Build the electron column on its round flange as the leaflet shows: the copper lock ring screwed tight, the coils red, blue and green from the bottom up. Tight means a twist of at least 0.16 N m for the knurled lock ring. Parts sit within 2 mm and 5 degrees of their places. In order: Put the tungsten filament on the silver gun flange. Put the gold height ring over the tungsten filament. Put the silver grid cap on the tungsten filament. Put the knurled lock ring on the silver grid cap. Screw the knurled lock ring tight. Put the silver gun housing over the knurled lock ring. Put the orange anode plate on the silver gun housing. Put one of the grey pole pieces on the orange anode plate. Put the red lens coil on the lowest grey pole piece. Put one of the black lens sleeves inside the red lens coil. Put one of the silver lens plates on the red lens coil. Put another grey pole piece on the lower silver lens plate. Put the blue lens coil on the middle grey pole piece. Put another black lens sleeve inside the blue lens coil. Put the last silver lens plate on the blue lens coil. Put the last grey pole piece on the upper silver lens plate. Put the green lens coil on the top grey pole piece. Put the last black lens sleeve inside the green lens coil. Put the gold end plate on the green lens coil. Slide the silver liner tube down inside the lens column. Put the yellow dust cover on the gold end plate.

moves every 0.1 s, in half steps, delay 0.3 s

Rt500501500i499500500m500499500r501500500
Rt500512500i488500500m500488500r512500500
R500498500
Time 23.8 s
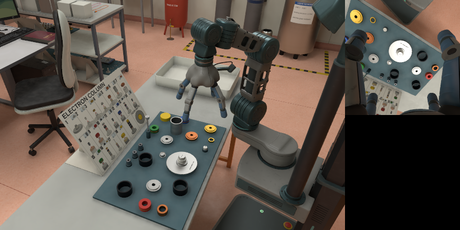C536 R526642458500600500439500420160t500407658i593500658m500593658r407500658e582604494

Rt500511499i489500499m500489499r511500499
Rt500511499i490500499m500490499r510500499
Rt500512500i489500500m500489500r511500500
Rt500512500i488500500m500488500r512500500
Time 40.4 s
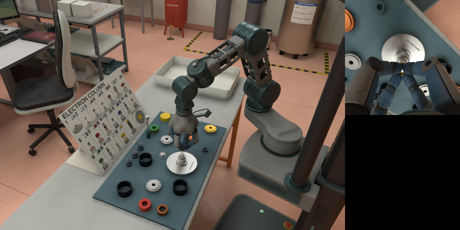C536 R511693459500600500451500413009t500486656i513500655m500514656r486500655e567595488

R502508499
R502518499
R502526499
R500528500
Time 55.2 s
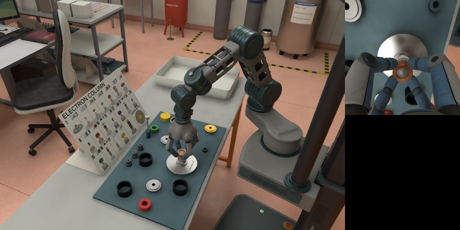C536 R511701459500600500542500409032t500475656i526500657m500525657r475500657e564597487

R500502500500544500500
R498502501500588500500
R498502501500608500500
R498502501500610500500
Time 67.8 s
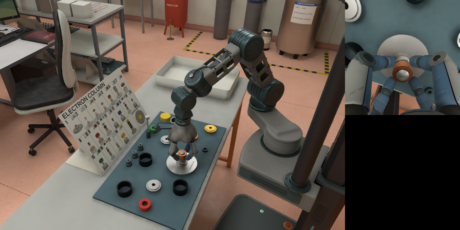C536 R511702459500600500555500583042t500470658i531500658m500531658r470500658e565599487

R501500502500388500500
R500500500500388500500
R500498500500388500500e503502501
R500500500500388500500
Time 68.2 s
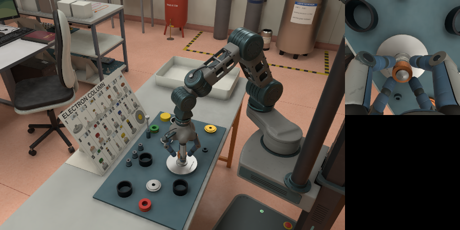C536 R511702459500600500477500597042t500470658i531500658m500531658r470500658e565598487

R501500502500388500500
R500500500500386500500
R500500500500386500500
R500500500500388500500
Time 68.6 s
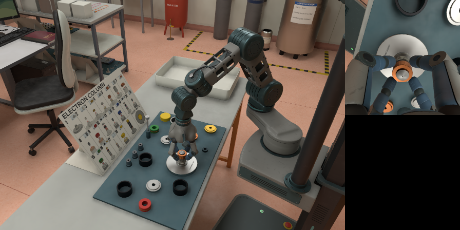C536 R511702459500600500414500551042t500470658i531500658m500531658r470500658e565598487

R500500500500388500500
R499500498500388500500
R500498500500388500500e503502501
R500498500500386500500
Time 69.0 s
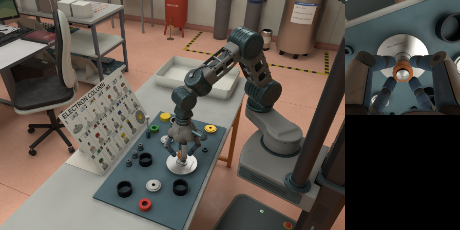C536 R511702459500600500404500472042t500470658i531500658m500531658r470500658e564597487

R500500500501386502500
R500502500501388502500
R500500500502388499500
R502498499502388499500
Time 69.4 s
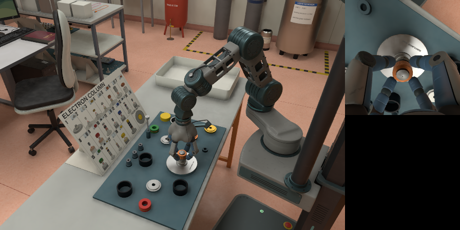C536 R511702459500600499455499411042t500470658i531500658m500531658r470500658e564597487

R500500500500388500500
R500500500500388500500
R500500500501386502500e504506498
R500500500501386502500
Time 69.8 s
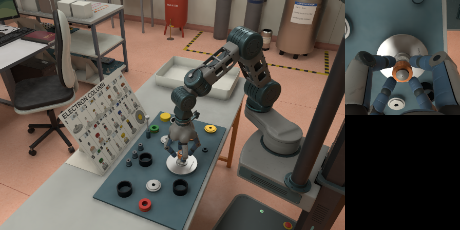C536 R511702459500600500533500406042t500470658i531500658m500531658r470500658e564597487

R501500502500388500500
R500500500500412500500
R500500500500454500500
hold
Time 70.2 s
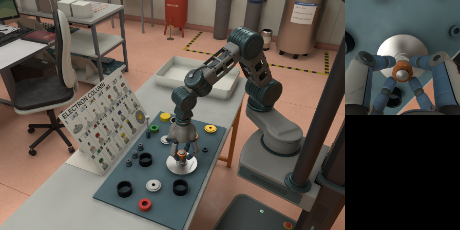C536 R511702459500600500592500460042t500470658i531500658m500531658r470500658e564597487

hold
Rt500505500i494500500m500495500r505500500
hold
Rt500505500i494500500m500495500r505500500
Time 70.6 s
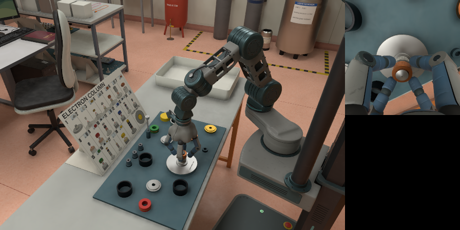C536 R511702459500600500598500479042t500470658i531500658m500531658r470500658e564597487

Rt500501500i494500500m500494500r501500500
Rt500503499i495500498m500496498r504500498
Rt500506497i490500495m500491495r511500495
Rt500508497i488500494m500489495r513500495
Rt500507497
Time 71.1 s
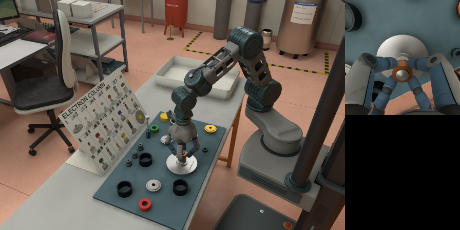C536 R511702459500600500598500479034t500474658i525500659m500526658r473500658e564597487

R500500500500524500500
R500500500500568500500
R500498500500600500500
R500498500500612500500t500508497i487500494m500488495r513500495
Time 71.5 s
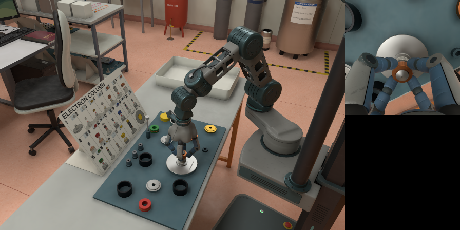C536 R511702459500600500596500473032t500475657i525500658m500526657r474500657e564597487

R500500500500614500500i486500494m500486494r514500494
R500500500500614500500t500510496i484500493m500485493r516500493
R500498500500614500500e505508502
R498498501500612500500
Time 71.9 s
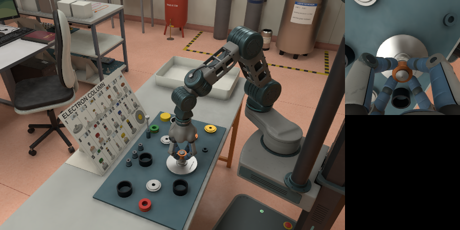C536 R511702459500600500551500414032t500475657i525500658m500526657r474500657e564597487

R498498501500612500500
R498498501500614500500
R498498501498614501500
R498498501498614501500
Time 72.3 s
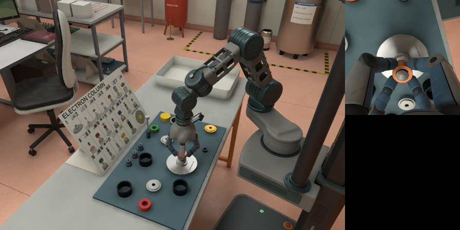C536 R511702459500600500473500404032t500475657i525500658m500525657r474500657e564598487

R498498501500612500500
R498498501500612500500
R498498501500614500500
R498498501498614501500
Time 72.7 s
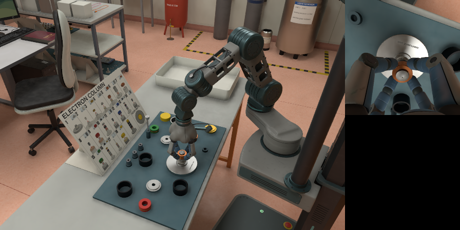C536 R511702459500600500411500454032t500475657i525500658m500525657r474500657e564598487

R498498501500614500500e503506501
R501498502500612500500
R501498502500612500500
R501498502498614501500
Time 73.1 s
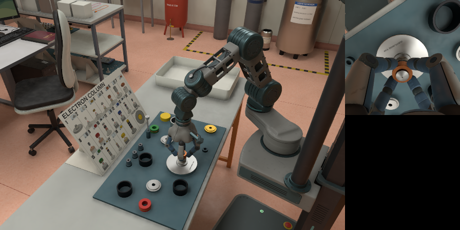C536 R511702459500600500406500533031t500475657i525500658m500525657r474500657e564598487

R501498502498614501500
R501498502500614500500
R501498502500612500500
R500498500500612500500e504508500
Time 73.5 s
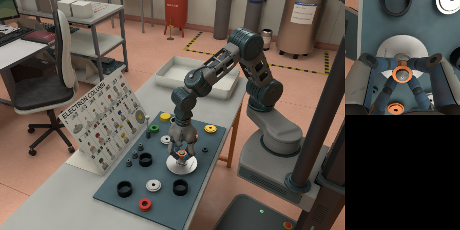C536 R511702459500600500459500591031t500475657i525500658m500525657r474500657e565598487

R500498500500614500500
R500498500500614500500
R500498500500588500500
R500498500500544500500
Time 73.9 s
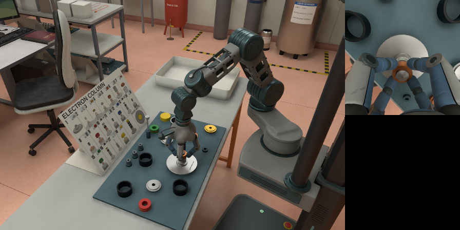C536 R511702459500600500539500592032t500475657i525500658m500525657r474500657e565599487

R500498500500512500500
hold
hold
Rt500505498i492500497m500492497r508500497
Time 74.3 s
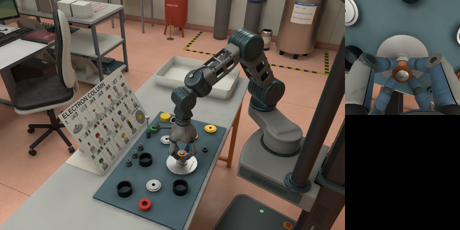C536 R511702459500600500572500570031t500475657i525500658m500525657r474500657e565599487

Rt500501500i499500500m500501500r499500500
Rt500498500i502500500m500502500r498500500
Rt500496500i504500500m500504500r496500500
hold
Ri504500500
Rt500498500
hold
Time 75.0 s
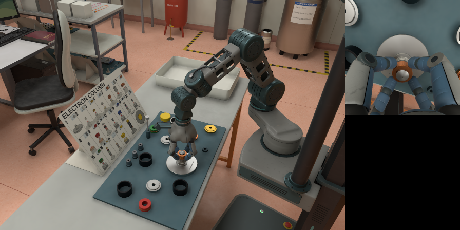C536 R511702459500600500572500570039t500471657i528500658m500529657r470500658e565599487

R500500500500476500500i501500499
R500500500500434500500
R500500500500400500500m500501500
R501500502500388500500
R503500501500386500500
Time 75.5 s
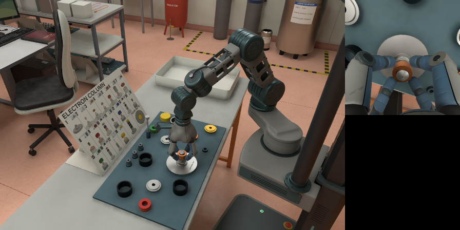C536 R511702459500600500562500578042t500469657i531500658m500530657r469500658e565599487

R502500499500388500500
R500500500500388500500
R498500501500388500500e503506501
R500498500500386500500
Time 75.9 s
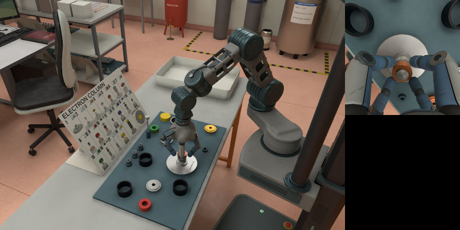C536 R511702459500600500488500599043t500469657i531500657m500531657r469500658e565598487

R503498501500386500500
R500500500500386500500
R499502498500388500500
R500500500500388500500
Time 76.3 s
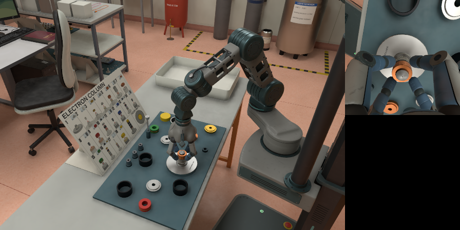C536 R511702459500600500419500559043t500469657i531500657m500531657r469500658e565598487

R500500500500388500500
R500500500500388500500
R500500500500388500500
R500500500501386502500
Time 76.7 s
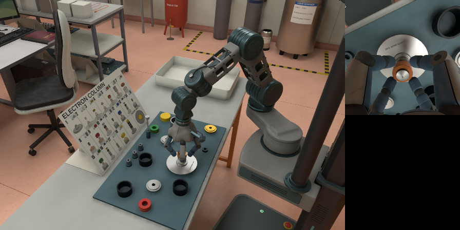C536 R511702459500600500402500482043t500469657i531500657m500531657r469500658e564598487

R500500500501386502500
R500500500500388500500e503506501
R500500500502388499500
R500498500501388502500
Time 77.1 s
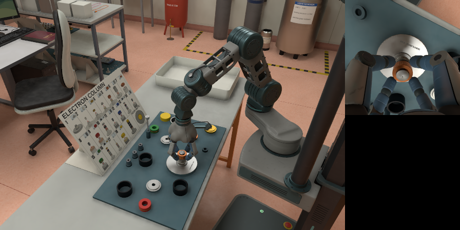C536 R511702459500600499446499416043t500469657i531500657m500531657r469500658e564597487

R500498500500388500500
R501500502500388500500
R500500500500386500500
R499500498501386502500
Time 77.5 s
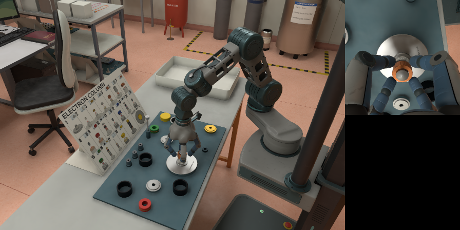C536 R511702459500600500524500403043t500469657i531500657m500531657r469500658e564597487

R500500500501388502500
R500500500500412500500
R500500500500454500500
R500500500
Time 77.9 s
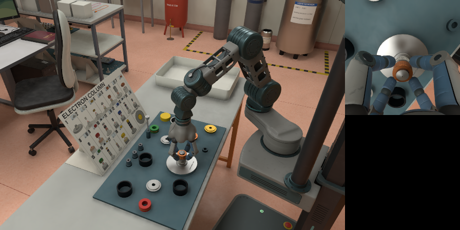C536 R511702459500600500587500451043t500469657i531500657m500531657r469500658e564597487

hold
Rt500505500i496500500m500495500r506500500
hold
Rt500505500i496500500m500495500
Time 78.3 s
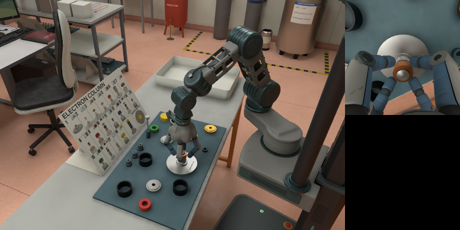C536 R511702459500600500598500480043t500469657i531500657m500531657r469500658e564597487

Rt500505500i496500500m500495500r501500500
Rt500499500i496500500m500499500
Rt500502499i498500499m500496498r505500498
Rt500506497i493500497m500490496r511500496
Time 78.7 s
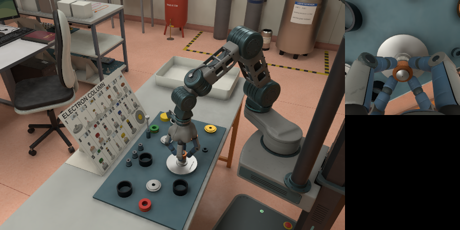C536 R511702459500600500598500479034t500474658i527500657m500527658r473500658e564597487

Rt500509497i490500496m500488495r513500495
R500500500500524500500t500508497i490500496
R500500500500568500500m500488495r512500495
R500500500500600500500i490500496e502508499
R500500500500612500500t500508496i488500495m500486494r514500494
R500500500500614500500t500509496i487500494m500485493r515500493
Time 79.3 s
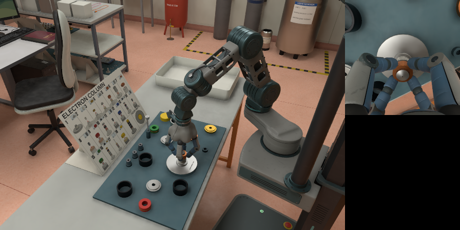C536 R511702459500600500594500467032t500475657i526500657m500526658r475500658e564597487

R500500500500612500500t500510496i486500494m500484493r516500493
R500498500500612500500
R500498500500614500500
R500498500499614498500
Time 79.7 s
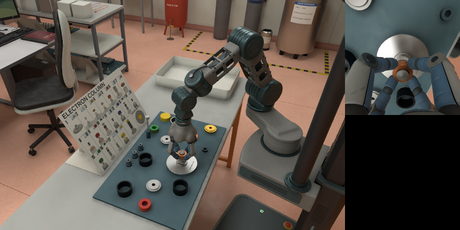C536 R511702459500600500542500409032t500475657i526500657m500526657r475500657e564597487

R500498500500612500500
R500498500500612500500
R500498500500614500500e505508502
R500498500498614501500
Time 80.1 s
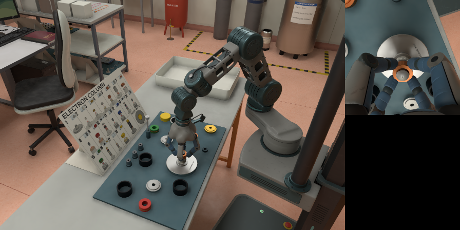C536 R511702459500600500463500407032t500475657i526500657m500526657r475500657e564597487

R500498500498612501500
R500498500500612500500
R500498500500614500500
R500498500500614500500
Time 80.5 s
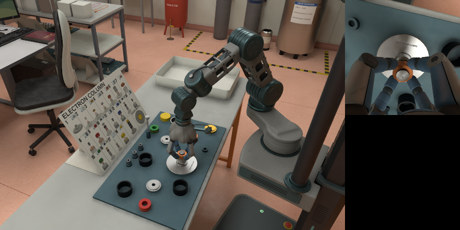C536 R511702459500600500407500463032t500475657i526500657m500526657r475500657e565598487

R500498500498612501500
R500498500498612501500
R500498500500614500500
R498498501500614500500
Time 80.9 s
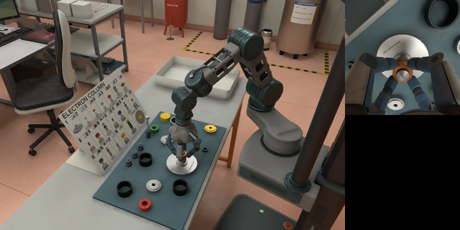C536 R511702459500600500409500542032t500475657i526500657m500526657r475500657e565598487

R498498501500612500500e505508502
R500498500500612500500
R500498500500614500500
R498498501500614500500
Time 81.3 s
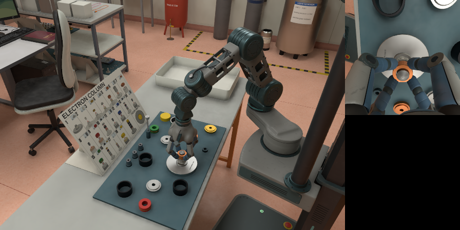C536 R511702459500600500468500595032t500475657i526500657m500526657r475500658e565598487

R500498500501614502500
R500498500501588502500
R501498502500544500500
R501498502498512501500
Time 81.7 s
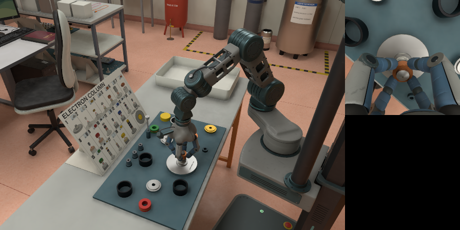C536 R511702459501600500547500588032t500475657i526500657m500526657r475500658e565599487

R501498502500502500500
hold
hold
Rt500507497i489500495m500488495r512500495
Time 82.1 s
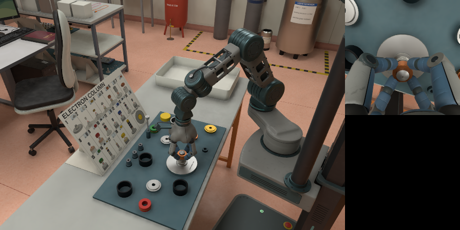C536 R511702459500600500572500570032t500475657i526500657m500526657r475500658e565599487

Rt500503499i496500499m500496499r504500499
Rt500499500i501500500m500501500r499500500
Rt500497500i503500500m500503500r497500500
Rt500496500i504500500m500504500r496500500
hold
Rt500498500r497500500
hold
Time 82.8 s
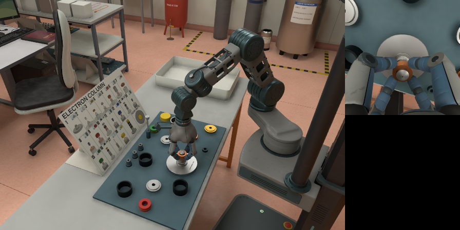C536 R511702459500600500572500570037t500472657i528500657m500528658r472500658e565599487

R499500498500492500500t500499500m500501500
R499500498500454500500
R500500500500414500500i501500500
R500500500500392500500
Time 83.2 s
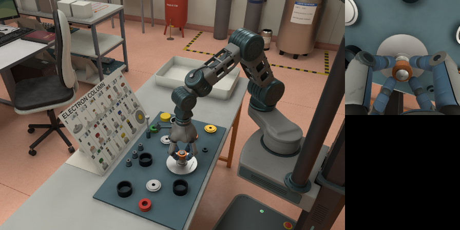C536 R511702459500600500570500571042t500469657i530500657m500531658r469500658e565599487

R500500500500388500500
R500500500500386500500
R500500500500386500500e503502501
R500498500500386500500
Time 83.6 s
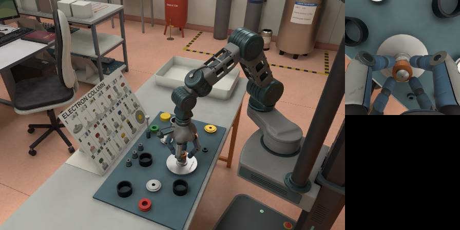C536 R511702459500600500508500600043t500469657i531500657m500531658r469500658e565598487

R500498500500388500500
R500500500500388500500
R500500500500388500500
R500500500500386500500
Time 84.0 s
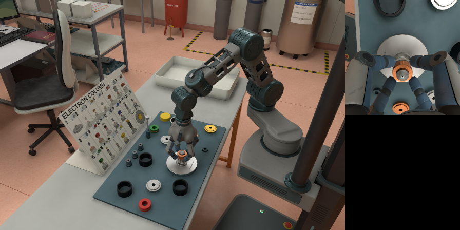C536 R511702459500600500433500574043t500469657i531500657m500531658r469500658e565598487

R500500500500386500500
R500500500500388500500
R500500500500388500500e500504500
R500500500500388500500
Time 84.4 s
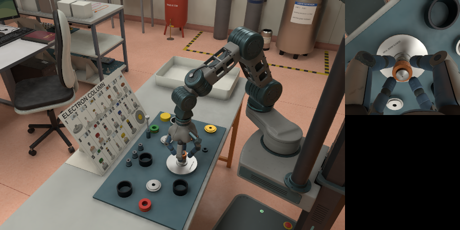C536 R511702459500600500400500502043t500469657i531500657m500531658r469500658e564597487

R500500500500388500500
R500500500501388502500
R500500500501386502500
R502500499503386501500
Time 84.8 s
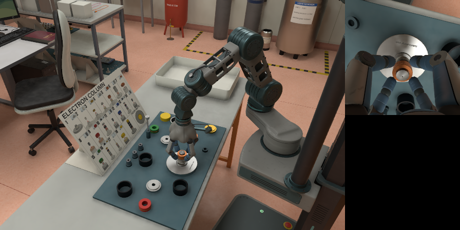C536 R511702459500600499430500429043t500469657i531500657m500531658r469500658e564598487

R500500500502388499500
R500500500500388500500
R500500500500388500500
R500500500500386500500e505502502
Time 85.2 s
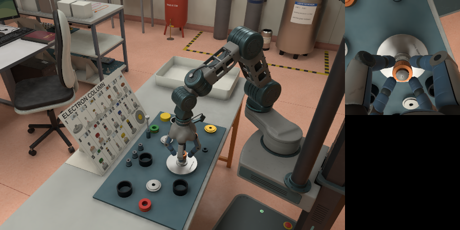C536 R511702459500600500504500400043t500469657i531500657m500531658r469500658e564597487

R500500500500386500500
R501498502500388500500
R500500500501396502500
R500500500501432502500
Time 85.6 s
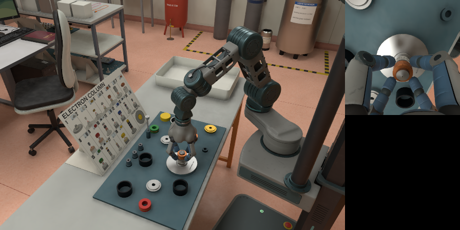C536 R511702459500600500576499435043t500469657i531500657m500531658r469500658e564597487

hold
R500500500500496500500
Rt500505500i495500500m500494500r506500500
hold
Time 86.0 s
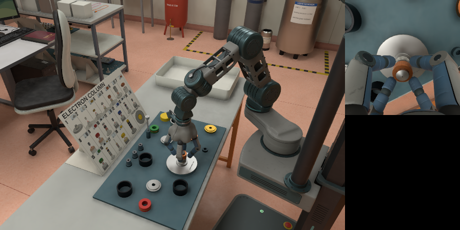C536 R511702459500600500598500479043t500469657i531500657m500531658r469500658e564597487

Rt500505500i495500500m500494500r506500500
Rt500505500i495500500m500499499
Rt500501500i498500500m500497499r504500499
Rt500506497i491500496m500488495r511500495
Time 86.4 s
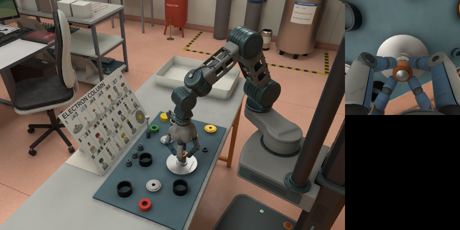C536 R511702459500600500598500479035t500473658i527500658m500527658r473500659e564597487

Rt500511495i484500492m500480492r519500491
Rt500510495i485500493m500483492r517500492
R500498500500508500500m500484493
R500498500500546500500
R500498500500588500500
R500498500500610500500t500510496i485500493m500483492r517500492
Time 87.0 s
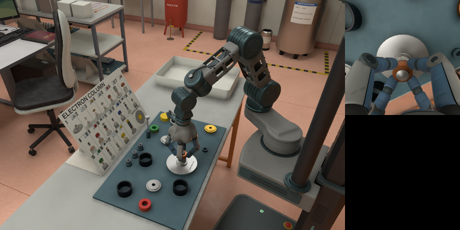C536 R511702459500600500597500477032t500475657i526500657m500526658r475500658e564597487

R500498500500614500500t500511495i483500492m500481491r519500491e505506502
R500498500500616500500t500513495i481500491m500479490r521500490
R500498500500616500500t500513494i480500490m500478489r522500489
R500498500500614500500
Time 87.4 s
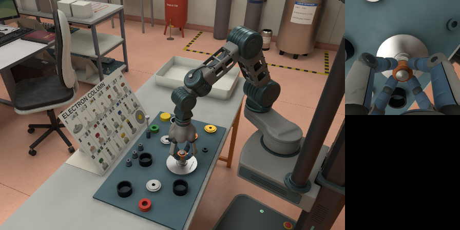C536 R511702459500600500559500420032t500475657i526500657m500525658r475500658e564597487

R500498500500614500500
R500498500500616500500
R500498500500616500500
R500498500500616500500
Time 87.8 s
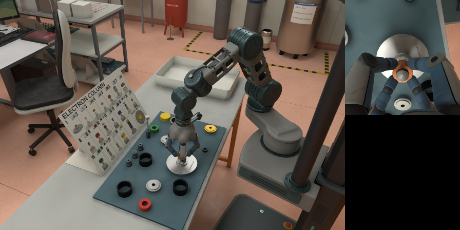C536 R511702459500600500481500402031t500475657i525500657m500525657r475500658e564597487

R500498500500614500500
R500498500500614500500e505506502
R500498500500616500500
R500496500498616501500
